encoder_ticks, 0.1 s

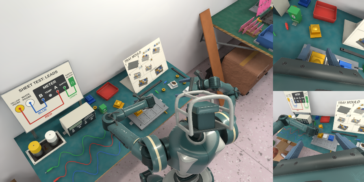R joints 74 48 -27 138 -91 84 34, 356 -96 372, 52 66 -54, 78 -63 -1, 110. L joints 80 28 -93 107 -140 99 108, 524 132 94, 58 32 -75, 49 -87 1, 53. Torso joints 399. Base. Camera -323 498 1362, 58 -26 -77, -37 -93 4
2885,2599,1745,3624,1008,3005,2433,110,2963,2364,993,3261,457,3171,3272,53,399,0,0,2048

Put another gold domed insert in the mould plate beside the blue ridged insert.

2887,2599,1746,3622,1010,3006,2433,110,2986,2347,951,3163,448,3163,3312,53,398,0,0,2048
